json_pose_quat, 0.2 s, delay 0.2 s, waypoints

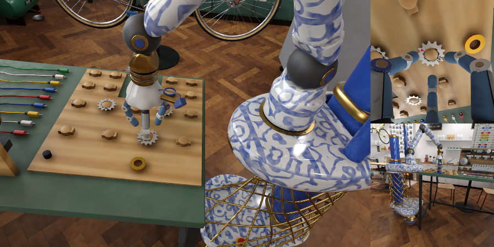R 465 22 924, 0 0 -100, 87 49 0, 49, tips 0 -34 147, 27 16 147, -27 16 146. Base. Camera 460 484 1401, -15 -69 -71, -99 13 8
{"arm": {"position": [0.465, 0.022, 0.924], "rotation": [0.000, 0.504, 0.864, 0.003], "gripper": 0.049, "thumb": [0.000, -0.034, 0.147], "index": [0.027, 0.016, 0.147], "middle": [-0.027, 0.016, 0.146]}, "base": [0.000, 0.000, 0.000]}

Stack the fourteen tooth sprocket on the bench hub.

{"arm": {"position": [0.465, 0.020, 0.894], "rotation": [0.001, 0.504, 0.864, 0.003], "gripper": 0.050, "thumb": [0.000, -0.033, 0.147], "middle": [-0.027, 0.016, 0.147]}}
